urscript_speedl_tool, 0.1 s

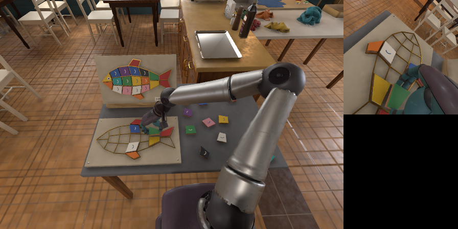R -90 650 409, 14 99 1, -99 14 0, 47, tips 14 15 124, 24 77 125, 6 78 126, -10 43 56, -22 42 51. Base. Head -3 52. Camera 704, 0 79 62, 100 0 0

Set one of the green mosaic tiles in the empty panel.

speedl(in_tool([-0.006, 0.012, 0.046, 0.00, 0.10, 0.07]), a=5)
rq_move(169)
set_thumb([0.016, 0.009, -0.001])
set_index([0.000, 0.000, 0.000])
set_middle([0.000, 0.000, 0.000])
set_ring([0.000, 0.000, 0.000])
set_little([0.000, 0.000, 0.000])
set_base([0.000, 0.000, 0.00])
set_head([0.00, 0.00])
